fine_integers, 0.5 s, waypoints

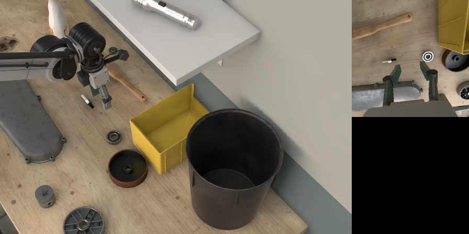R 643 48 1015, 4 -1 -100, 0 -100 1, 55. Camera 239 -845 2210, 36 47 -80, 80 -61 1
64323,4841,101503,31356,-38,583,5453

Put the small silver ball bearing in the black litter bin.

78254,22791,99170,31373,-54,938,5454
